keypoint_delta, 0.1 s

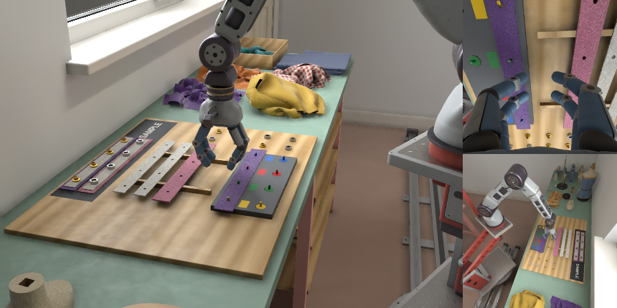R -21 519 1136, 0 100 1, -96 0 29, 38, tips 18 -27 147, 18 27 147, -18 27 147, -18 -27 146. Base. Camera 581, 0 41 91, 100 0 0

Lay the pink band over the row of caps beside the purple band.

R459500511504500500495500502t500500500i500500500m500500500r500500500 B500500500
